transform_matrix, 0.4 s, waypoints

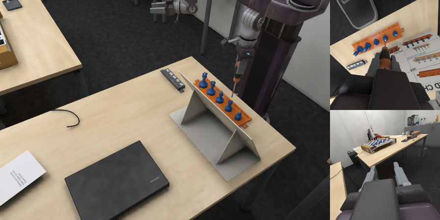R 417 -456 254, 79 -60 -9, -61 -80 0, 50. L 386 216 268, -1 0 -100, 56 83 0, 31. Base. Camera 1100 761 942, -36 -56 -75, -85 53 0
right matrix: 0.072 -0.605 0.793 0.417 -0.057 -0.796 -0.603 -0.456 0.996 -0.002 -0.092 0.254; gripper: 0.050
left matrix: -0.827 0.561 -0.010 0.386 0.561 0.827 0.003 0.216 0.010 -0.003 -1.000 0.268; gripper: 0.031
base: 0.000 0.000 0.000

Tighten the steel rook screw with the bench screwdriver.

left matrix: -0.828 0.561 -0.010 0.387 0.561 0.828 0.003 0.216 0.010 -0.003 -1.000 0.265; gripper: 0.029
